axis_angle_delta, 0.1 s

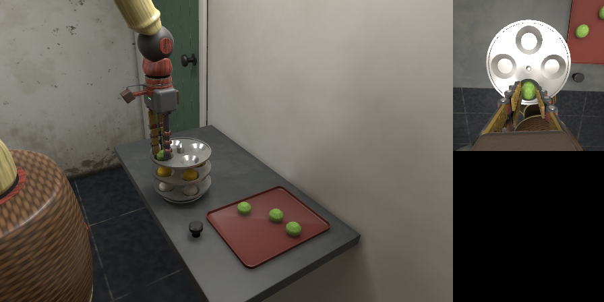R 443 23 923, -1 0 -100, -8 -100 0, 30. Base. Camera 87 -620 1323, 59 64 -49, 75 -66 4

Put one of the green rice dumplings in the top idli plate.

position: 0.0 0.0 0.1; gripper: 4.4
base: 0.0 0.0 0.0
